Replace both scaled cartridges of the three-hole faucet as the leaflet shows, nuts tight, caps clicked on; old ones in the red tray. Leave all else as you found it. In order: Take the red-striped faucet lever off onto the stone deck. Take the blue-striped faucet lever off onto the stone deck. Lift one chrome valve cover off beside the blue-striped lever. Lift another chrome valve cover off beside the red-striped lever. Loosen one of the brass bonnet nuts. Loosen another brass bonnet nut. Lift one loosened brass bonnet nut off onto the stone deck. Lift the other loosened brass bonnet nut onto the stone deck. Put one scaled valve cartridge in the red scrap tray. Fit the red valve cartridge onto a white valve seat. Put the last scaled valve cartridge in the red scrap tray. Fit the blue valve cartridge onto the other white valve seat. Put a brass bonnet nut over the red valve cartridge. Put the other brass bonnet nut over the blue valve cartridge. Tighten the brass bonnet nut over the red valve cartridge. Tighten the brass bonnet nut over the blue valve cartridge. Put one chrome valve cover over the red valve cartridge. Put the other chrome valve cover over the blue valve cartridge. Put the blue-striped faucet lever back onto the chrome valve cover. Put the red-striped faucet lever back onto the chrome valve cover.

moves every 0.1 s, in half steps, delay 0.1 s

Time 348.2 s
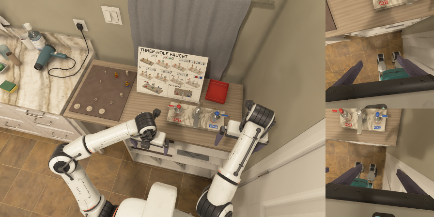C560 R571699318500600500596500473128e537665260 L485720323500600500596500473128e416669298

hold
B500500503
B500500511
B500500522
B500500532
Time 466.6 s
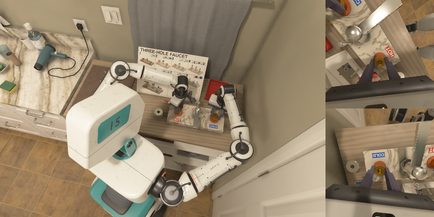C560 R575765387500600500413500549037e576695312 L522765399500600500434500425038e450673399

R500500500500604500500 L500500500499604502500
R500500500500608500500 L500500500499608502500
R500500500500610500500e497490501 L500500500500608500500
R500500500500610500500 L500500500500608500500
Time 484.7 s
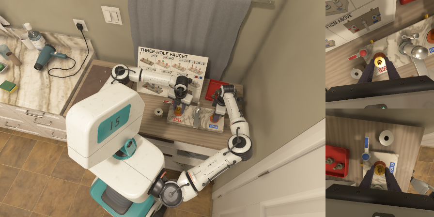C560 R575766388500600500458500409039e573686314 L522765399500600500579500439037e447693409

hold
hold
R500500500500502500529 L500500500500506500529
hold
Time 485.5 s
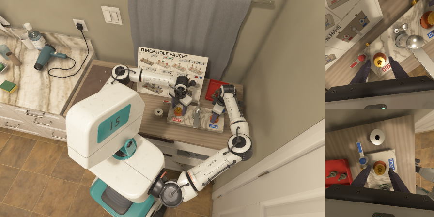C560 R575766388500600500448500415067e573686314 L522765399500600500572500431067e447694409

R500496500 L500496500
R500484500 L500484500500496500500
R500468500500498500500 L500464500500490500500
R503442499e491470495 L497436501500480500500
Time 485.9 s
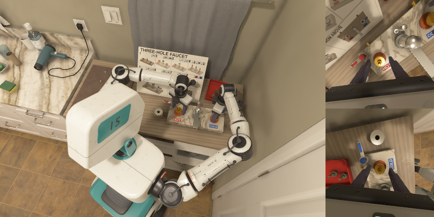C560 R575762388500600500448500415067e573684313 L522762399500600500574500433067e447692408

R509426496500496500500 L489422499500470500500
R537450487500492500500 L456452501500454500500
R568492476500490500500 L421498502500440500500
R584524474500490500500 L406528504500436500500
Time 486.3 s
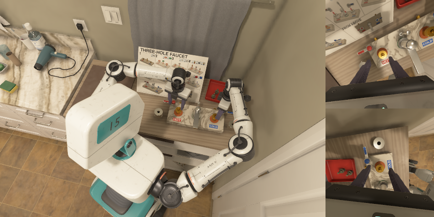C560 R583752385500600500453500412067e573681310 L513752399501600500592500462067e438685412

R585538472498490499500 L402538503499438502500e413498529
R576548474498490499500 L410546500499444502500
R565554479501492498500e512528495 L425552499499452502500
R541550489501496498500e506520497 L454550500497470501500
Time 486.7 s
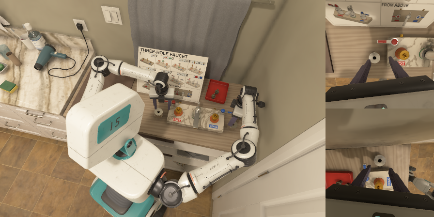C560 R600762379499600500459500409067e576688308 L493762400500600501600500504067e420686417

R516536495 L481540501
R503520499 L496522500499498502500
L500508500
hold
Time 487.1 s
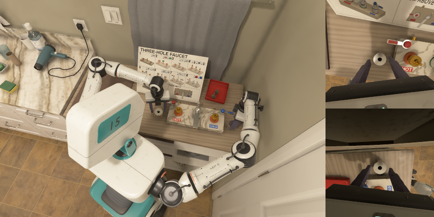C560 R602767379500600500459500409067e577690308 L491767400500600500600500509067e419689418

hold
R500508500 L500508500
R500520500 L500520500
R500530500 L500530500
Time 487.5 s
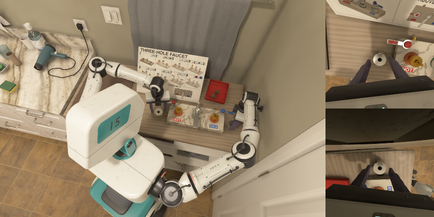C560 R602769379500600500459500409067e577691308 L491769400500600500600500509067e419690418

R500532500 L500532500
R500528500 L500528500
R500520500 L498520499
R500510500 L500510500
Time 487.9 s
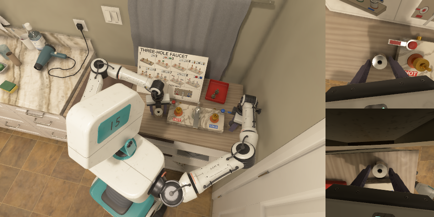C560 R602775379500600500459500409067e578694309 L491775400500600500600500509067e420693419

hold
hold
R500500500500498500500
hold
hold
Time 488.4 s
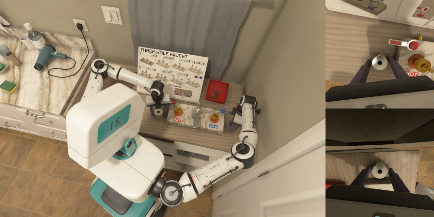C560 R602776379500600500460500408067e578694309 L491776400500600500600500509067e420693419

R500500500500500500460 L500500500500500500460
R500500500500500500460 L500500500500500500460
R500500500500500500460 L500500500500500500460
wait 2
L500500500500500500460
R500500500500500500460 L500500500500500500490
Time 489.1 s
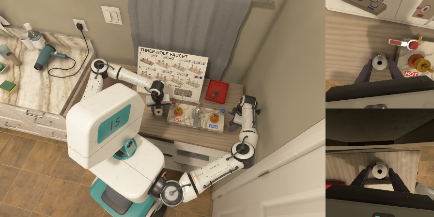C560 R602776379500600500460500408053e578694309 L491776400500600500600500509051e420693419

R500500500500500500490 L500500500500500500490
R500498500500500500490 L500496500500500500490
R500486500500500500490 L500484500
R500468500 L500464500
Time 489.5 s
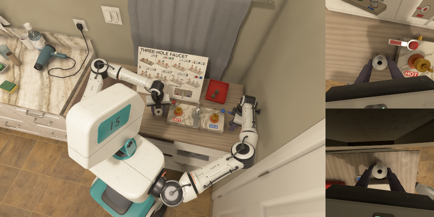C560 R602775379500600500460500408051e578694309 L491774400500600500600500509051e420693419

R500442500 L500436500
R495422502e492462498 L505416498500496500500
R478418506500498500500e488456500 L532418500500480500500e528454483
R455428514500494500500e487460502 L560434499499460502500
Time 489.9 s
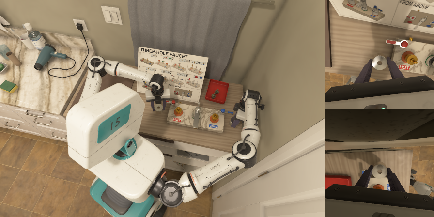C560 R600760379500600500461500408051e576687308 L494758400501600500599499515051e421685416

R437448522499492502500e485468510 L583454499501446503500
R421464527499490502500 L595468498503438499500
R416472526500490500500 L590476500501440498500
R425478524500492500500 L578482500501448498500
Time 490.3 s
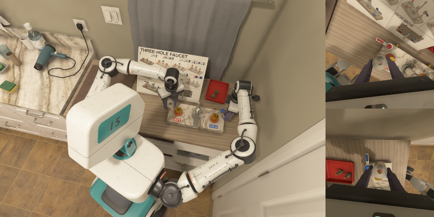C560 R584750385500600500467500406051e573681310 L513750399499600499583501556051e439680409

R444490519499494502500 L557494500502464497500
R466502511499496502500 L534504501501478498500
R484504505 L513506501501490498500
hold
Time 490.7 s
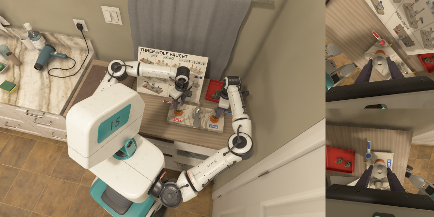C560 R575750387500600500470500405051e571680313 L522750399500600500571500571051e447681405

R500500500 L500500500
hold
R500502500 L500502500
R500512500 L500512500
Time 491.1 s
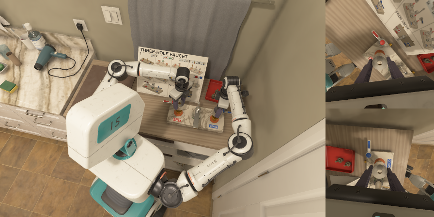C560 R575750387500600500470500405051e571680313 L522750399500600500571500571051e447681405

R502524501 L501524503
R502536501e503508499 L502536501
R500542500 L500540500
R500538500 L498538499
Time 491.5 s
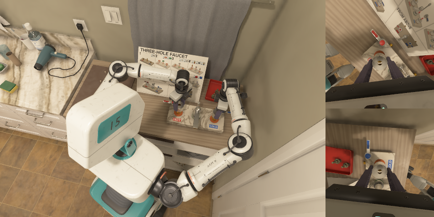C560 R575757388500600500470500405051e572682313 L522757399500600500571500571051e447684406

R500534500 L499534502
R500528500 L500530500
R500524500 L500524500
R501522498 L500520500
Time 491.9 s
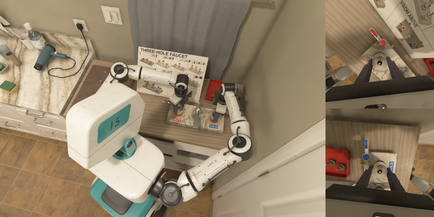C560 R575764388500600500470500405051e573685313 L522764399500600500571500571051e447687407

R501518498 L500518500
R500510500 L500512500
hold
hold
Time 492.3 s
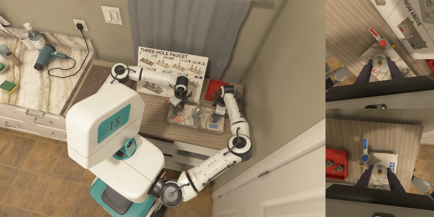C560 R575766387500600500470500405051e573687313 L522766399500600500571500571051e448689407

R500502500500500500510 L500502500500500500510
R500502500500500500508 L500502500500500500508
hold
hold
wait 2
